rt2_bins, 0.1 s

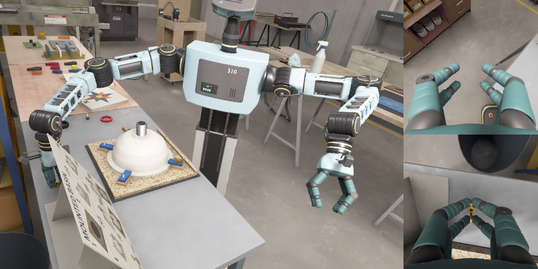R 550 -437 38, 5 6 -100, -57 -81 -8, 0, tips 18 -6 131, 19 9 131, -19 8 131, -19 -7 131. L 556 382 230, 61 -1 -79, -1 -100 0, 38, tips 18 27 131, 19 -27 131, -19 -27 131, -19 27 130. Base. Camera 1177 127 712, -86 -14 -50, -23 96 13

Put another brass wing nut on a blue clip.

0 114 133 135 128 128 140 255 128 128 128 128 128 128 128 128 128 128 128 128 128 128 128 128 128 128 169 128 128 128 128 128 128 128 128 128 128 128 128 128 128 128
